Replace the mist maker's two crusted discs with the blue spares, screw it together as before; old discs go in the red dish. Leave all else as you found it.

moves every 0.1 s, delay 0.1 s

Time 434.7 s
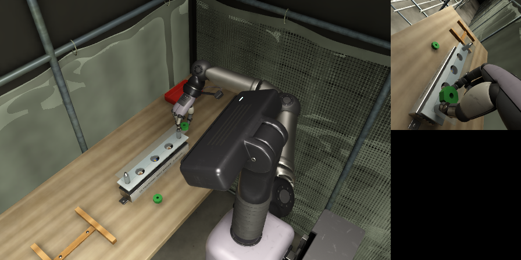C546 R490709460501600500422501437015t513521604i513558605m506538553r492536547e568672438

R521548470500550502500
R508554481500549501500
R501556491499546501500
R498549496500535501500
R499538498500522501500
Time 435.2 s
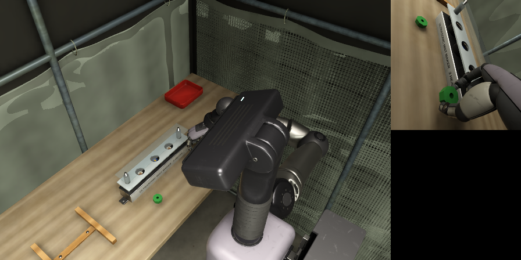C546 R499728450500600500400500502015t513521604i513558605m506538553r492536547e590701426

R499527499500511500500
R499518499
R499510500
hold
hold
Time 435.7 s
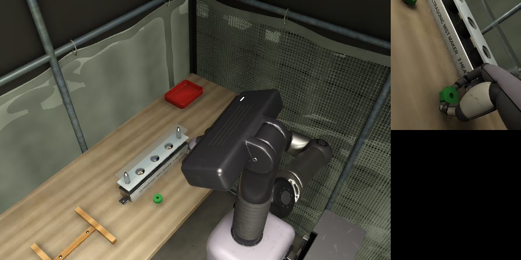C546 R499740449500600500403500522015t513521604i513558605m506538553r492536547e592704424

R500500499
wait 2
Rt501508498i501490498
Rt499500500i500499500
Rt500499500i500502500
Rt500498500i500503500
